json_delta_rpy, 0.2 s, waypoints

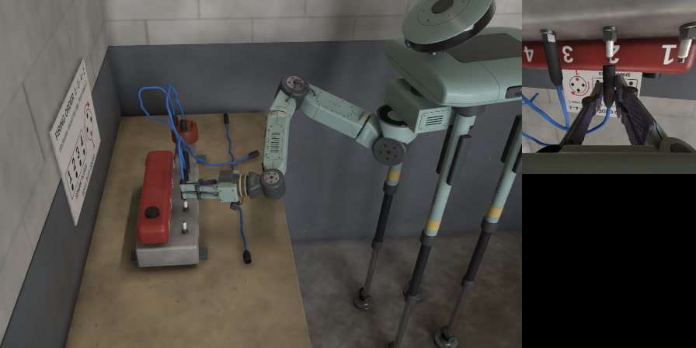R 887 32 172, 93 -34 -13, 34 94 -1, 19. Base. Camera 1009 1198 1091, -22 -77 -60, -96 27 2

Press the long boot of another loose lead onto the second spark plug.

{"arm": {"position": {"x": 0.0, "y": 0.0, "z": -12.0}, "rotation": {"roll": -0.2, "pitch": 0.0, "yaw": 0.0}, "grip": 0.00}, "base": {"forward": -0.1, "left": 0.0, "turn_left": 0.0}}
